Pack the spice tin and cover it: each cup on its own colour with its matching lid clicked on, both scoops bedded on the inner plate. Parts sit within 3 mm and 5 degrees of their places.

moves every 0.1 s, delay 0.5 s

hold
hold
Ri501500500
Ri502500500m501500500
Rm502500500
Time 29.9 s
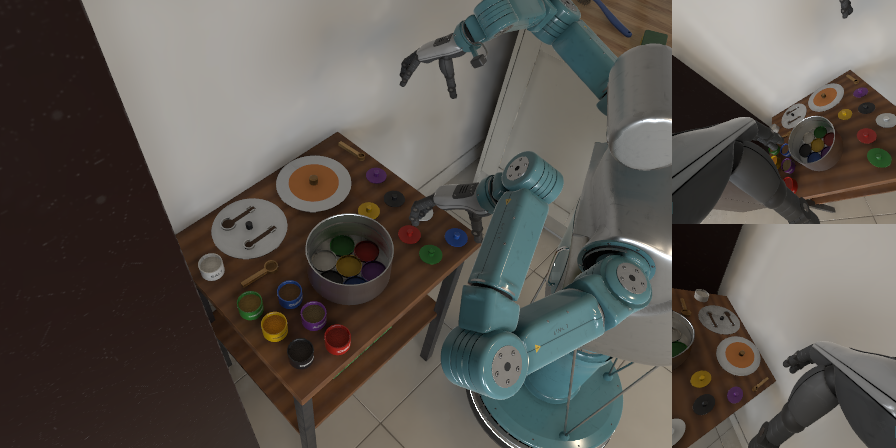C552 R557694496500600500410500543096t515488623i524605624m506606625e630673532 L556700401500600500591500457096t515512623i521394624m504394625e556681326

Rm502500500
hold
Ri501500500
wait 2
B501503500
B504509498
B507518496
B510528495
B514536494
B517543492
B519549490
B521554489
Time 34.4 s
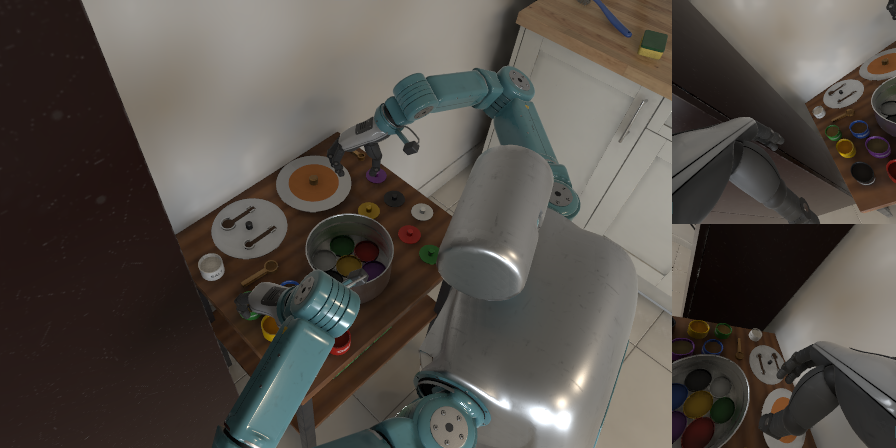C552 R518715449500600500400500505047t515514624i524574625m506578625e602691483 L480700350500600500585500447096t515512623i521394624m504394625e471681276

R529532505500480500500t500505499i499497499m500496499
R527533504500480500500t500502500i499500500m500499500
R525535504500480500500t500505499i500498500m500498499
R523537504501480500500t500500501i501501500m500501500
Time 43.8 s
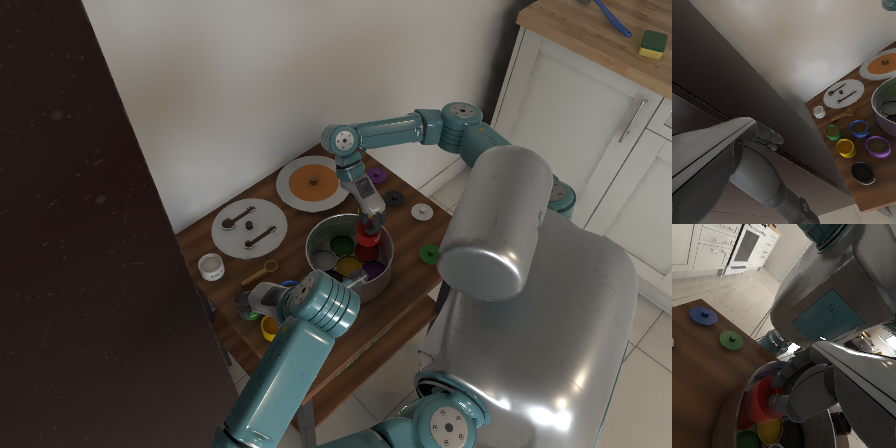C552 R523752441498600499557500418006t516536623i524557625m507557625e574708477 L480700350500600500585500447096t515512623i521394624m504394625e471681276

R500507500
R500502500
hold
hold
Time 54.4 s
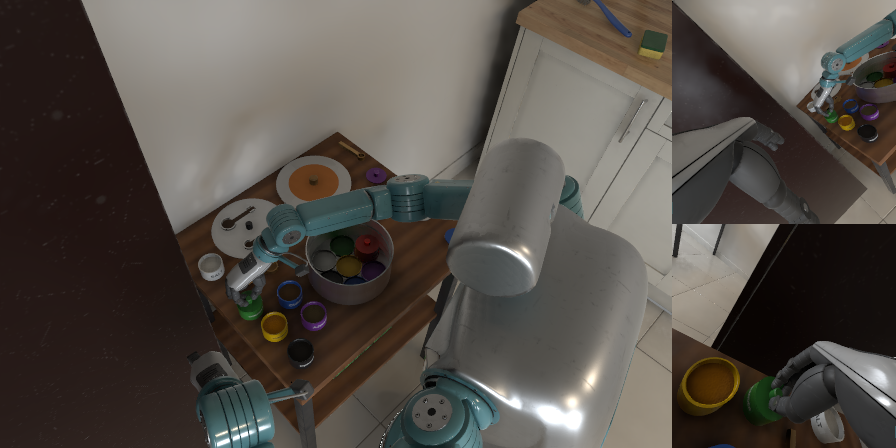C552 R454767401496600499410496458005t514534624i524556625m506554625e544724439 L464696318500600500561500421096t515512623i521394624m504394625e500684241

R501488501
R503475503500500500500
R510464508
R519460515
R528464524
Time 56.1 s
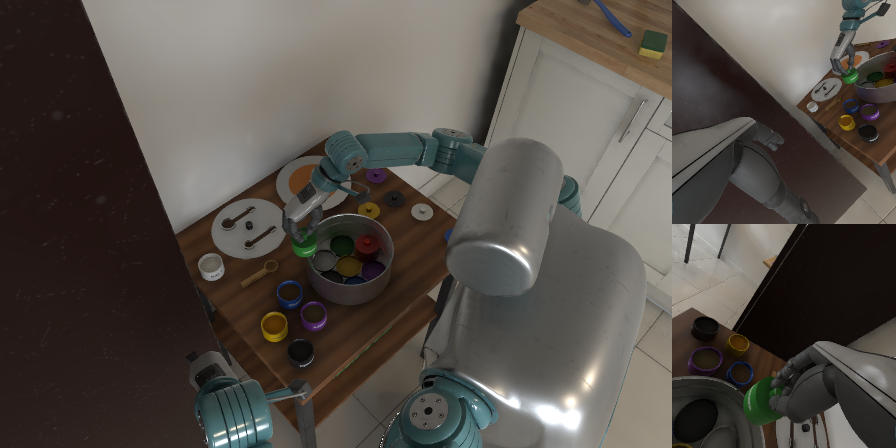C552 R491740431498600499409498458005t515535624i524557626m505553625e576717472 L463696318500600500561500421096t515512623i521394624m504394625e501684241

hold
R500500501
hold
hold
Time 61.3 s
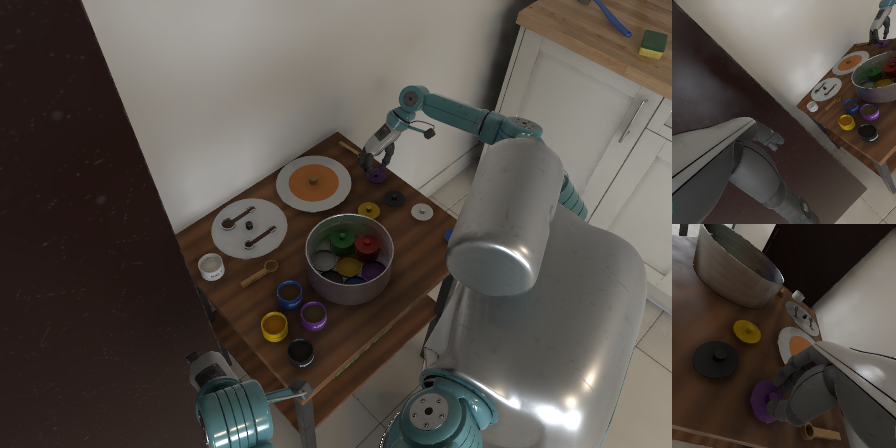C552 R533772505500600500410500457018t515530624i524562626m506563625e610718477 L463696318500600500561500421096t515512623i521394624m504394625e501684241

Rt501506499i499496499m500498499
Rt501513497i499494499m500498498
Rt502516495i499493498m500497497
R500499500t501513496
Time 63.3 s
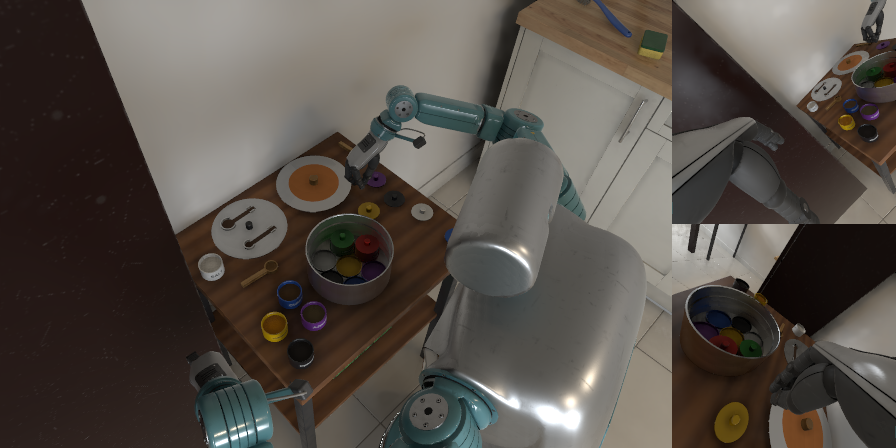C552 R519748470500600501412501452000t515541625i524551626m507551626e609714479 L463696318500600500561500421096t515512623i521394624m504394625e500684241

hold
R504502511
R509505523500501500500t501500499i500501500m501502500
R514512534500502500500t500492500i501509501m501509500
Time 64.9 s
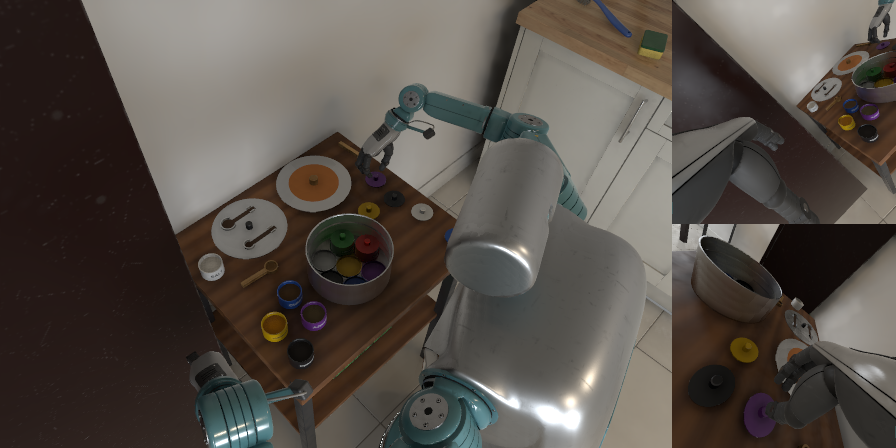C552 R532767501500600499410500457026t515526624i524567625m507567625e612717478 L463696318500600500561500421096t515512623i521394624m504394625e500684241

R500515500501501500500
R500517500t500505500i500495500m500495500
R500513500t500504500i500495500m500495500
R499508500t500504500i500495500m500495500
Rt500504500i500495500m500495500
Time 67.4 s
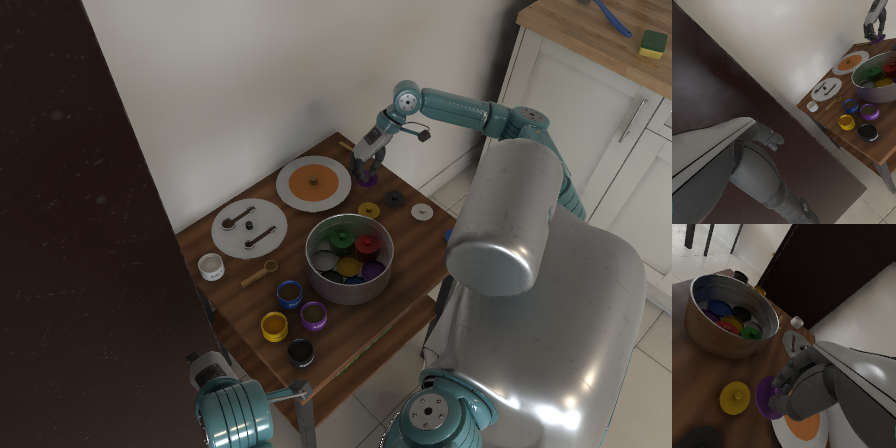C552 R522749476500600501411501454006t516536624i524557625m507556625e611713479 L463696318500600500561500421096t515512623i521394624m504394625e500684241

R482497450499498500500
R481497449499498500500
R481497450500498500500
R481497450500498500500
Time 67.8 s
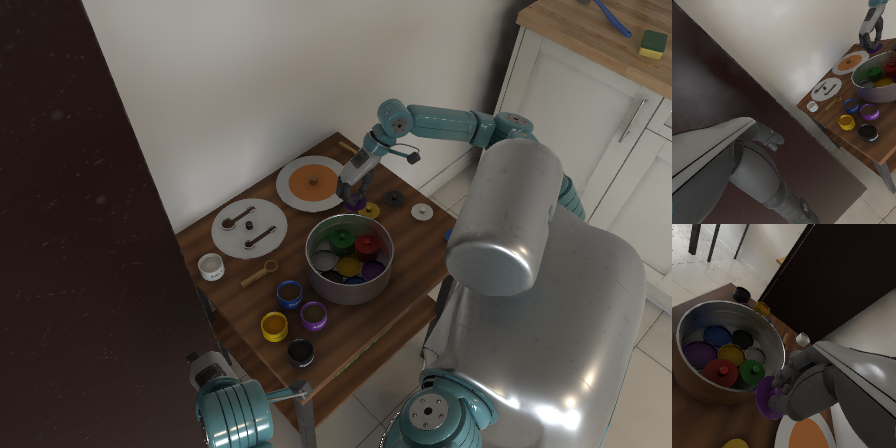C552 R514748454500600501413501451006t516536624i524557625m507556625e602717478 L463696318500600500561500421096t515512623i521394624m504394625e500684241

R481498450500498500500
R481501450500498501500
R481505450499498501500
R482510451499498500500
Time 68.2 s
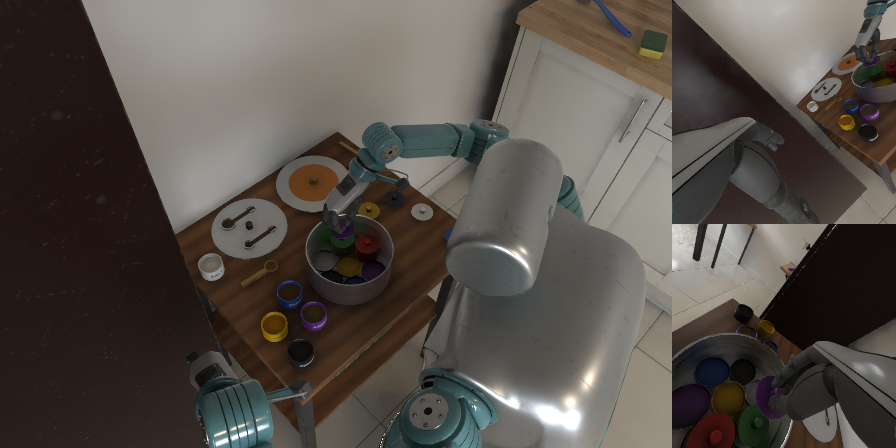C552 R506746433500600501414501448006t516536624i524557625m507556625e587720475 L463696318500600500561500421096t515512623i521394624m504394625e500684241

R483518455500498500500
R485526461500498500500
R491529474500498501500
R496527487500498501500
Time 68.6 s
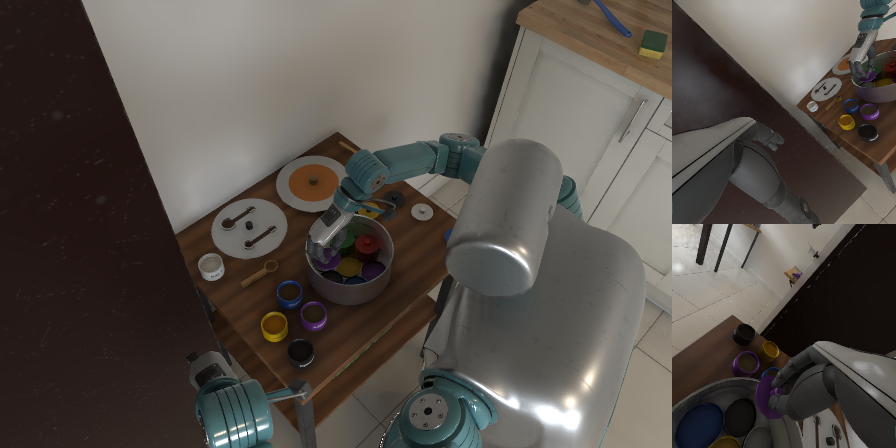C552 R499746414500600501416500446006t516536624i524557625m507556625e574722469 L463696318500600500561500421096t515512623i521394624m504394625e500684241

R499517496
hold
R500501500
hold
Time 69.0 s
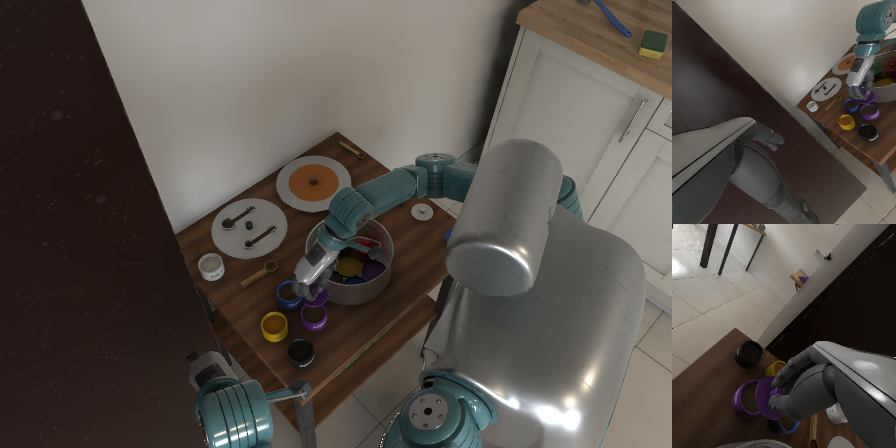C552 R491756395500600501417501444006t516536624i524557625m507556625e561729457 L463696318500600500561500421096t515512623i521394624m504394625e500684241

hold
R500508501500500501500
R501514501500500502500
R501515500
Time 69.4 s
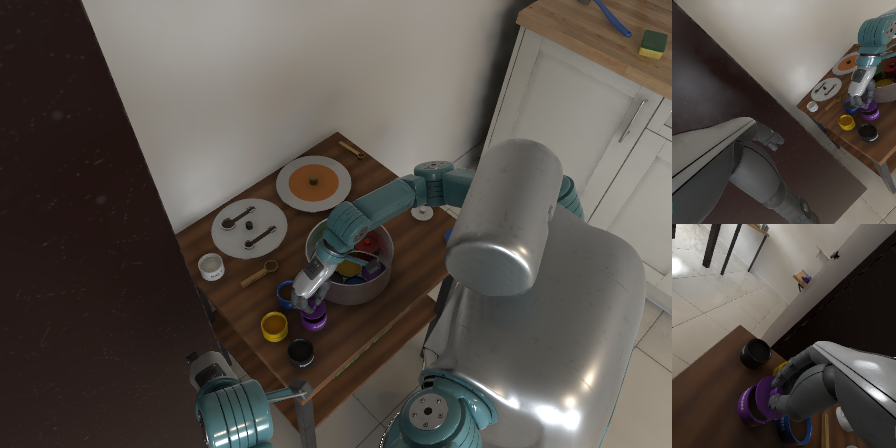C552 R491761394500600501418500443006t516536624i524557625m507556625e561731456 L463696318500600500561500421096t515512623i521394624m504394625e500684241

R500510500
R500509500
R500509500
R500511500501500500500
R500513500
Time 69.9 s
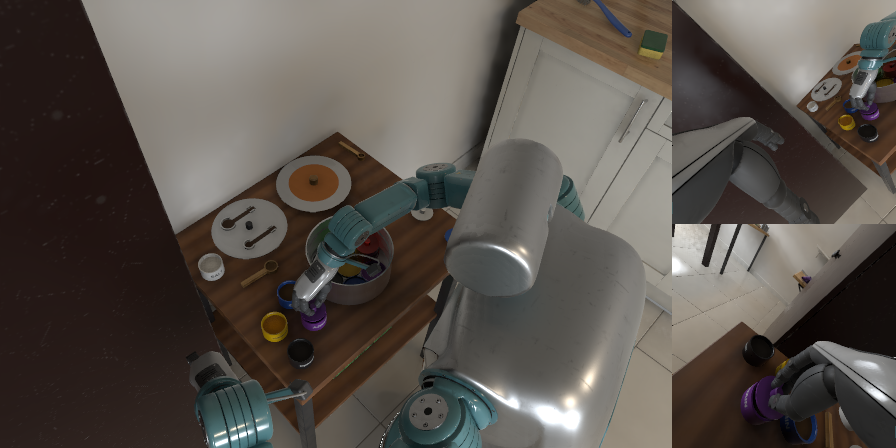C552 R491765394498600501418499443006t516536624i524557625m507556625e563734456 L463696318500600500561500421096t515512623i521394624m504394625e500684241

hold
R500513501
hold
hold
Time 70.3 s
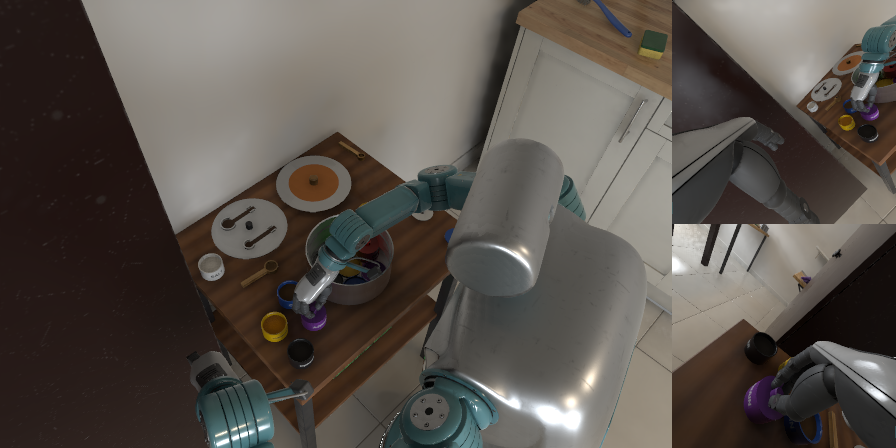C552 R491767394497600501418498443006t516536624i524557625m507556625e564734455 L464696318500600500561500421096t515512623i521394624m504394625e500684241

R500506501
R500499501e500496503
R500489501500499500500
R501477501499497501500
R503464502499492500500
R505455505500488500500
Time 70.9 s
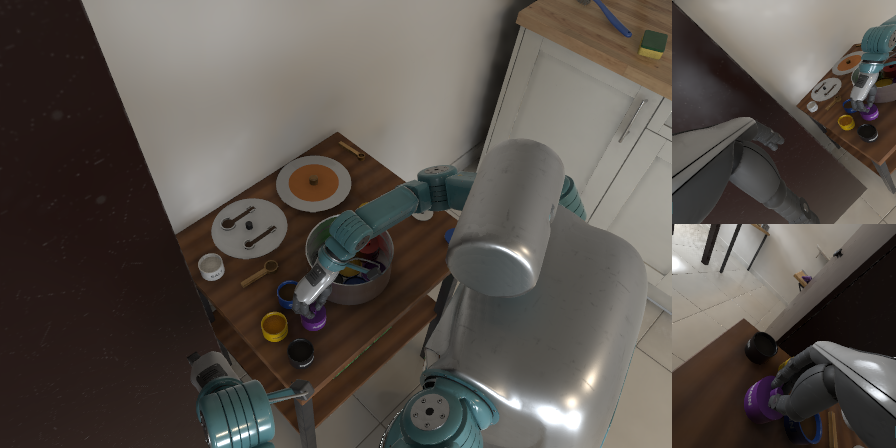C552 R491767394498600501418499443006t516536624i524557625m507556625e564734455 L464696318500600500561500421096t515512623i521394624m504394625e500684241

R512452511500485500500
R520456517500483499500
R528469525500483499500
R535482531500483499500
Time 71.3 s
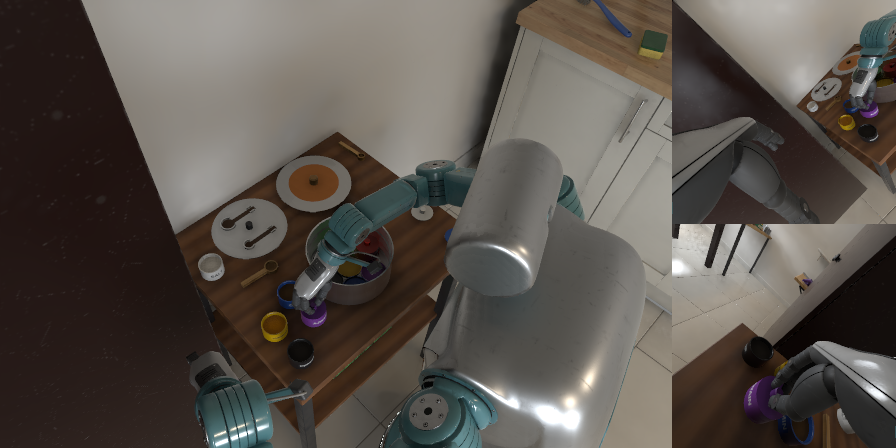C552 R492761394498600501420499440006t515535624i524557625m507556625e563731456 L463696318500600500561500421096t515512623i521394624m504394625e500684241

R539495534500483499500
R540503535500483499500
R539507535500483498500
R538507534500484498500
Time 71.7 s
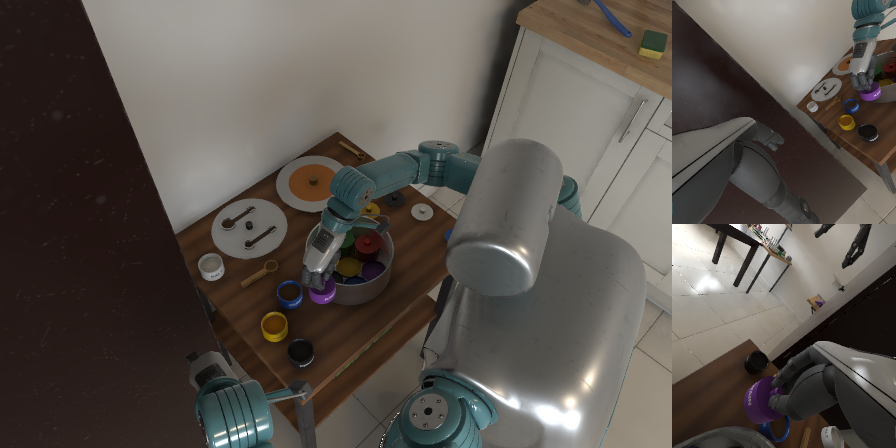C552 R500741401498600500438499422006t515535624i524557625m507556625e564720465 L463696318500600500561500421096t515512623i521394624m504394625e500684241

R533508529500486499500
R526508523500489499500
R514505513
hold
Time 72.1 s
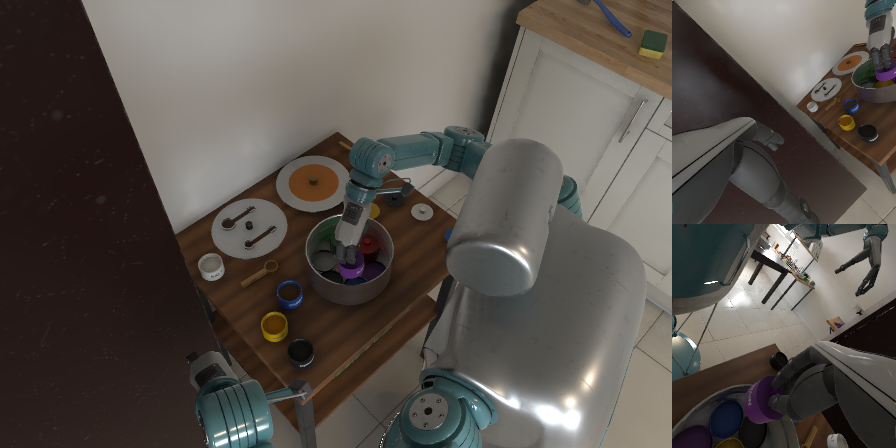C552 R516740416499600500459500409006t515535624i524557625m507556625e580719473 L463696318500600500561500421096t515512623i521394624m504394625e500684241

R500500500
hold
hold
R501516500500500501500
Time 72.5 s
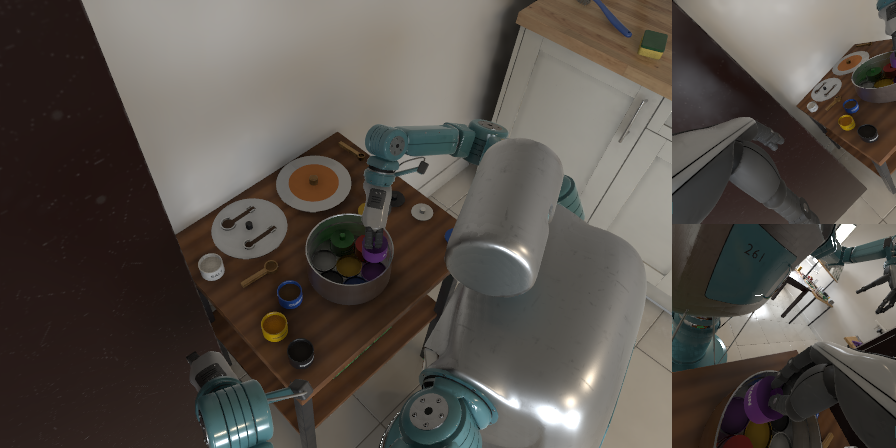C552 R527743425499600500473499404006t515535624i524557625m507556625e590719476 L463696318500600500561500421096t515512623i521394624m504394625e500684241

R501531499500500502500
R501539499
R500538500
R500532500
R500524500
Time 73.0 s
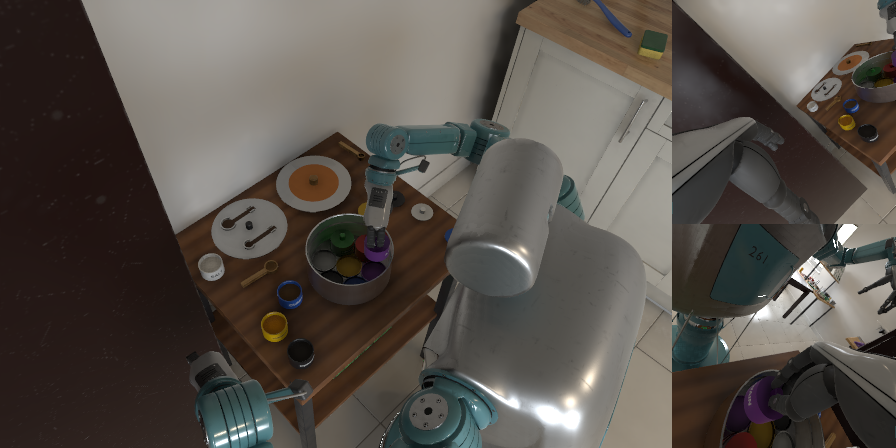C552 R527743425500600500474500404006t515535624i524557625m507556625e591719476 L463696318500600500561500421096t515512623i521394624m504394625e500684241

R500516500
R500512500
hold
R501502500
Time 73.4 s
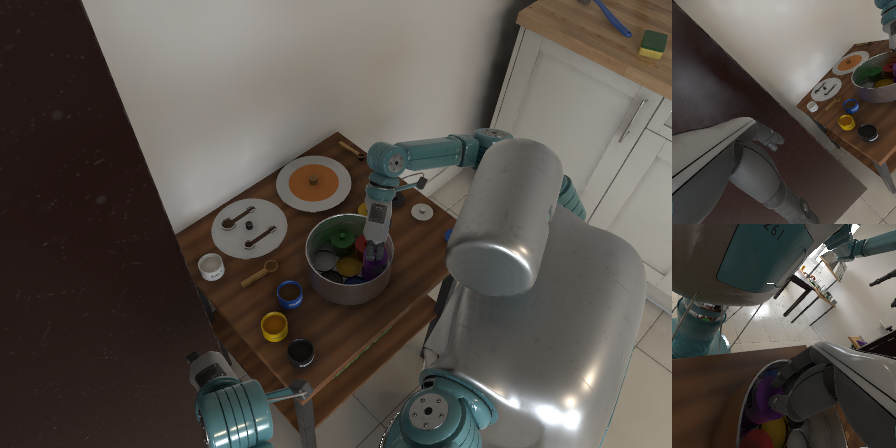C552 R527759425498600500474499404006t515535624i524557625m507556625e596726474 L463696318500600500561500421096t515512623i521394624m504394625e500684241

hold
hold
R500501500t501508498i499496499m500496498
R500500500t500499500i500499500m500499500
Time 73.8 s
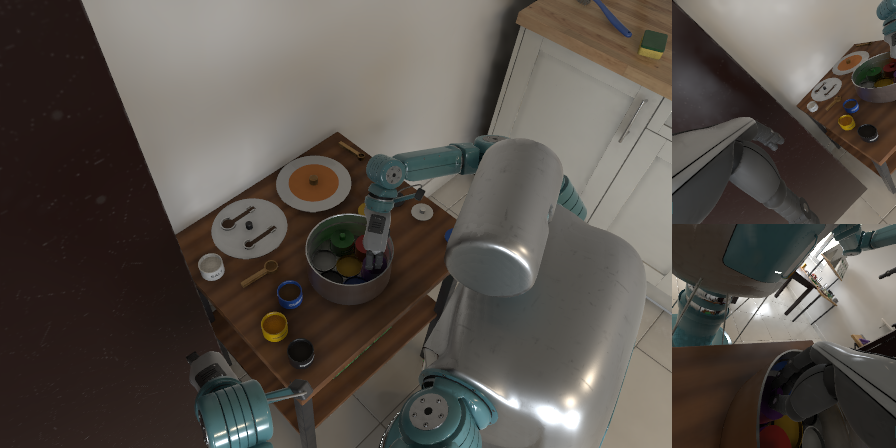C552 R527766425498600500474499404006t516535624i524557625m507556625e597728473 L463696318500600500561500421096t515512623i521394624m504394625e500684241

Ri500501500m500501500
R500500500t500499500i500502500m500502500
R500499500t500499500i500502500m500503500
R500498500t500497500i500503500m500503500
R500492500t500492500i500508500m500510500
R501485501t500493500e498491504
R504475502500499500500t500496500m500506500
R510469504500498500500m500501500
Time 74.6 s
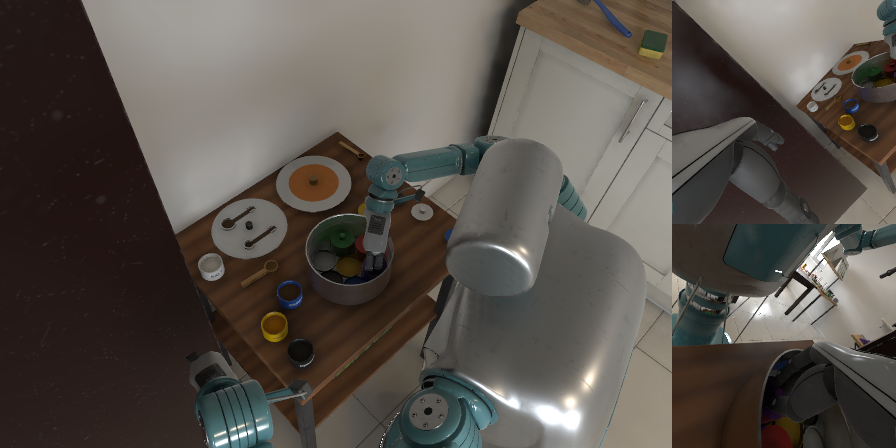C552 R527766425498600500474499404010t516533624i524559626m507558626e597728473 L463696318500600500561500421096t515512623i521394624m504394625e500684241

R523472511500495500500
R536481518500493499500
R543494522500492499500
R545505522500492499500
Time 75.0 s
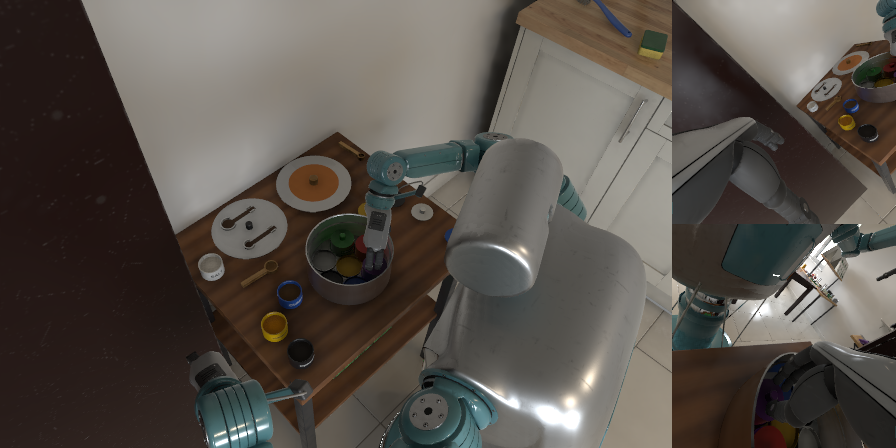C552 R528761425498600500474499404025t515526625i524566626m507567626e597726474 L463696318500600500561500421096t515512623i521394624m504394625e500684241

R546512522500491499500
R545516522500491499500
R544518522500492499500
R544518522501492499500
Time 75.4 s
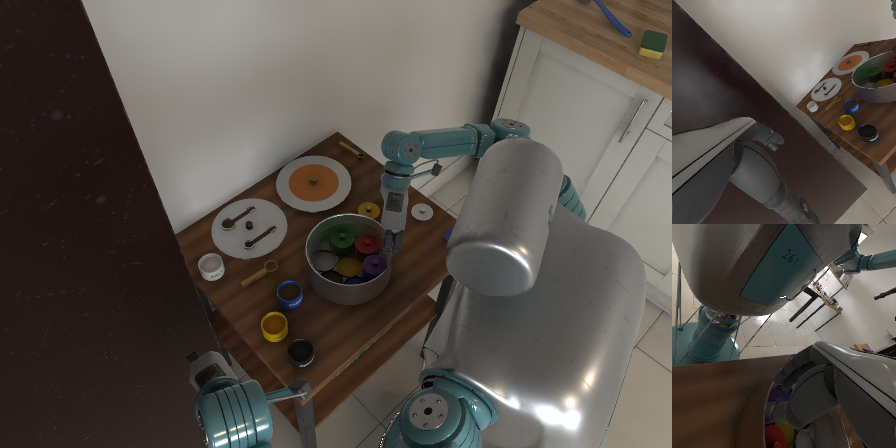C552 R541751432498600500483500402026t515526624i524567626m507567626e609718478 L463696318500600500561500421096t515512623i521394624m504394625e500684241

R543519522501492499500
R541519520500492499500
R534518517500493499500
R526515513500494499500
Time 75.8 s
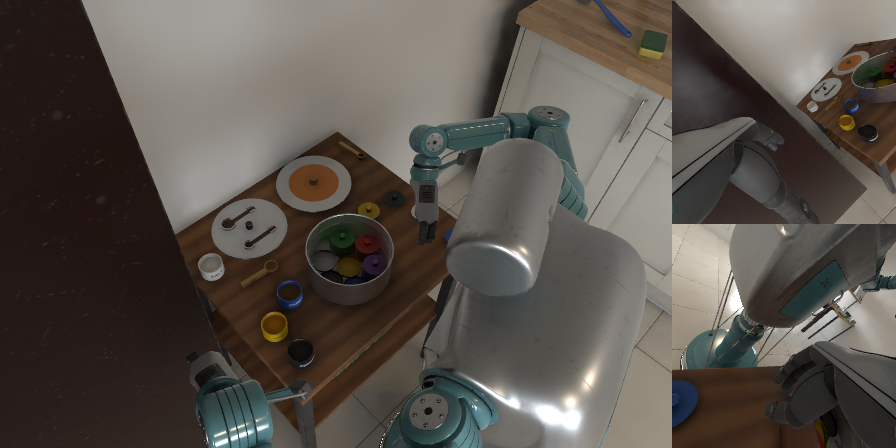C552 R558756440499600500494500400026t515526624i524567626m507567626e624711478 L463696318500600500561500421096t515512623i521394624m504394625e500684241

R514509507
R505503502
hold
hold
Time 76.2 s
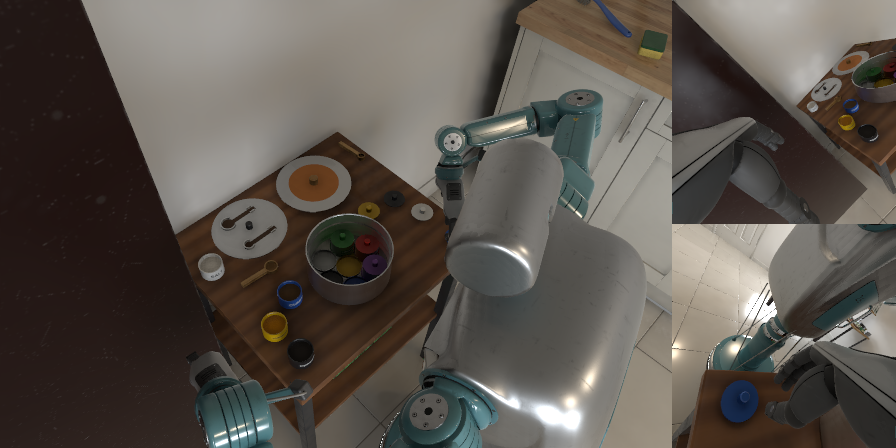C552 R578765450500600500506500400026t515526624i524567626m507567626e639695474 L463696318500600500561500421096t515512623i521394624m504394625e500684241

R499508500t500504500i499496500m500497500
R499515500t500506500i499494500m500494500
R500516499i500494500
R500513500t500505500i500494500m500494500
R500508500t500505500i500494500m500494500
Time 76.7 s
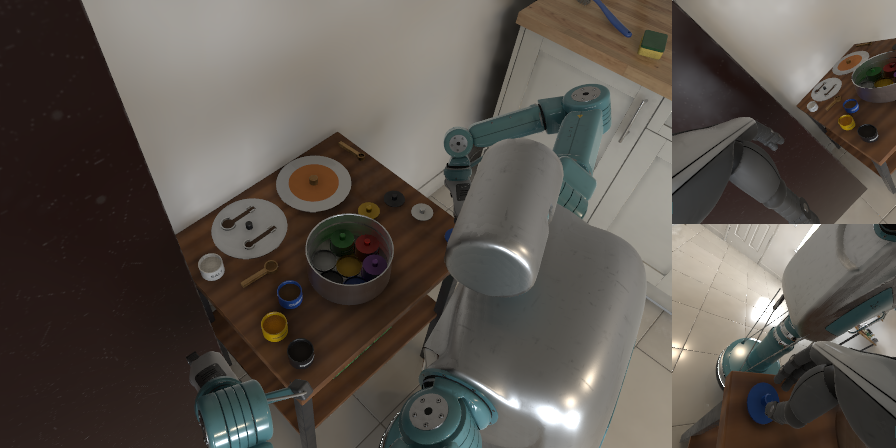C552 R581768451500600500509500400026t515526624i524567626m507567626e640693473 L463696318500600500561500421096t515512623i521394624m504394625e500684241

R500503500t500505500i500494500m500494500
Rt499500500i500498500m500494500
Rt500504499i499497499m499498499
Rt501511496i499495497m499496497
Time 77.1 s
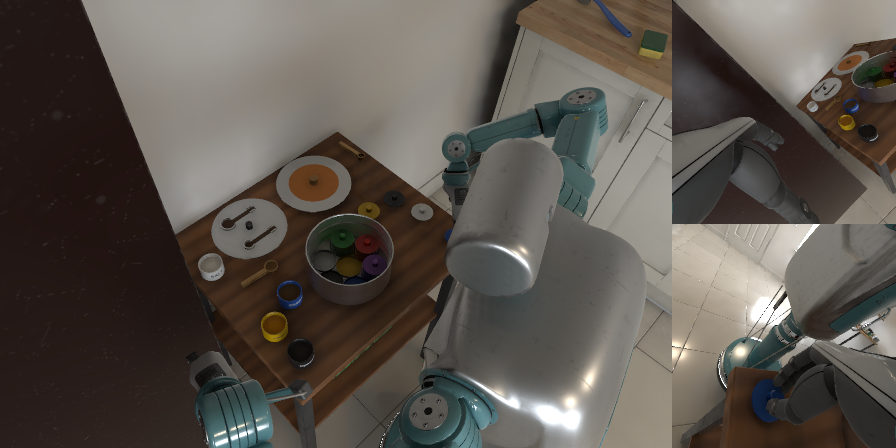C552 R581772451501600500509500400016t515531625i524562626m507562626e639696474 L463696319500600500561500421096t515512623i521394624m504394625e500684241

R500499501t501518494i499493497m499495496
R499489500501501500500i499492497m500494496
R497477499501503500500m500493497
R490465495500507500500i498492497
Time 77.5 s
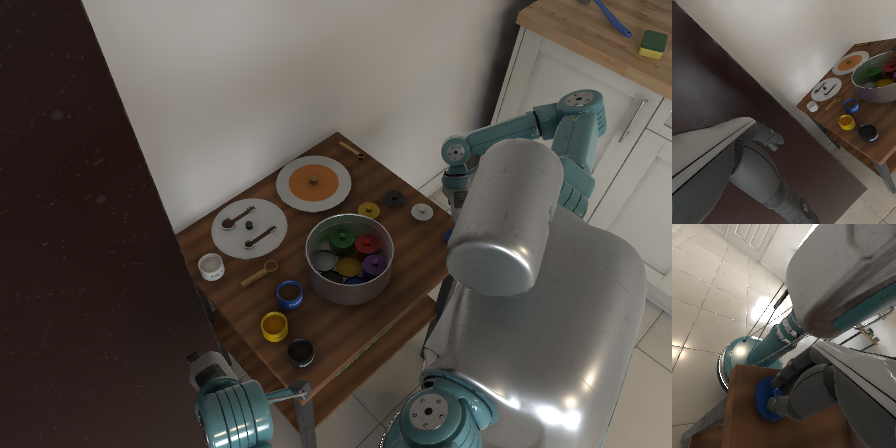C552 R581774451500600500509500400009t515533625i524557626m507556626e639697474 L463696318500600500561500421096t515512623i521394624m504394625e500684241

R480458492500511500500
R469461487500512500500t502515495
R460468483499513500500
R453477480499513501500e470536510
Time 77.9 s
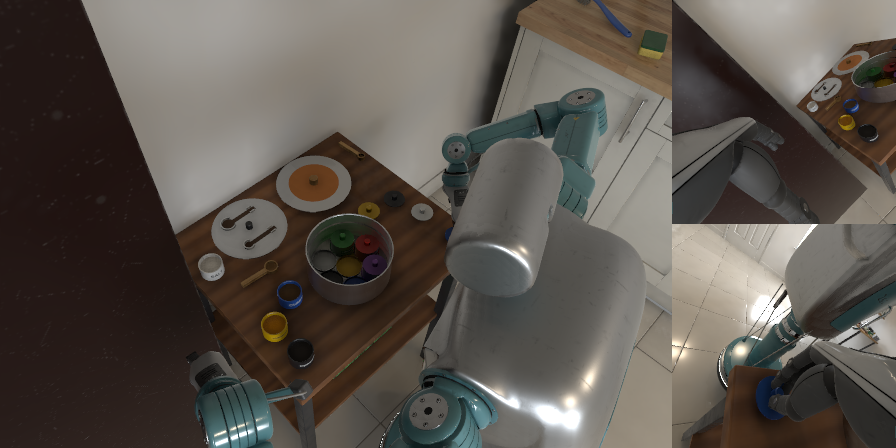C552 R581770451500600501507501400006t515536624i525556625m507557625e640694474 L463696318500600500561500421096t515512623i521394624m504394625e500684241

R449483479500513501500e459539510
R447489478500514500500e453535509
R447493477499514500500e449532505
R447496477499513500500e448527501
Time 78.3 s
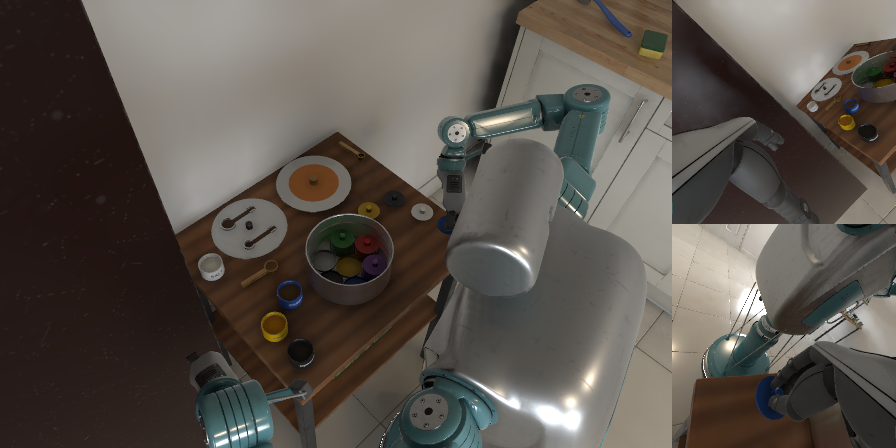C552 R569754446501600501490501401006t515535624i524556625m507557625e637697475 L463696318500600500561500421096t515512623i521394624m504394625e500684241

R447497478500513501500e448522497
R448497478500514501500
R448497478500514500500
R447497478500514500500
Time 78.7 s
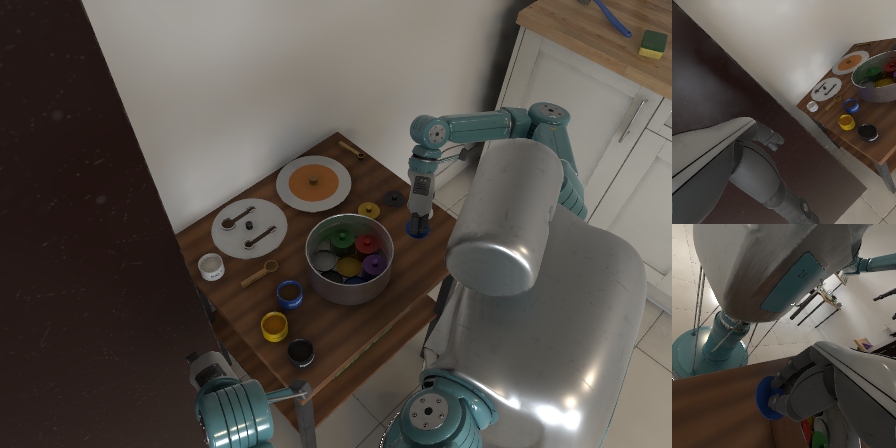C552 R547748437501600500471501404006t516535624i524556625m507557625e617712479 L463696318500600500561500421096t515512623i521394624m504394625e500684241

R447498478500514501500
R447499478500513501500
R447501478500513501500
R447505478500514501500
